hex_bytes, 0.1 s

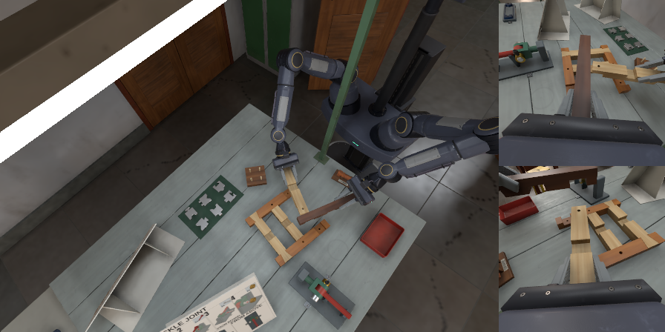R 96 1141 498, 23 64 -74, -95 0 -30, 40. L 285 1073 363, -72 63 -29, -37 0 93, 30. Base. Camera 1251, -7 89 45, 100 8 0

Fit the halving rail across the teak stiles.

86D7FF8E08AE80B771BA87FF7FB801800800800FFA800800800
